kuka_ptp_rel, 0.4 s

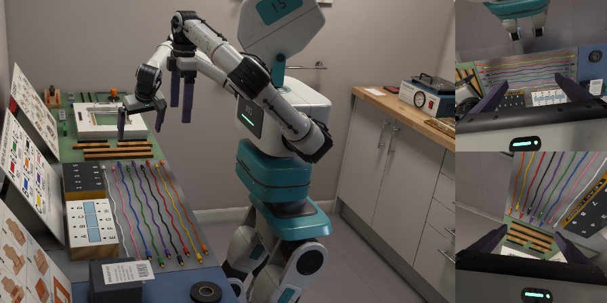R joints 117 37 -109 105 -81 105 -42, 437 -264 164, 0 -42 -91, 97 21 -10, 128. L joints 130 12 -89 82 129 -103 75, 373 10 337, 0 0 -100, 0 100 0, 128. Torso joints 352. Base. Camera 768 1420 840, -34 -86 -39, -94 33 10

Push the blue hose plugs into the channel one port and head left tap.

R: PTP_REL {A1 8.07, A2 -5.00, A3 -11.53, A4 -0.06, A5 0.48, A6 0.26, A7 5.05}
L: PTP_REL {A1 -0.04, A2 0.05, A3 -0.02, A4 0.14, A5 -0.03, A6 0.09, A7 0.05}
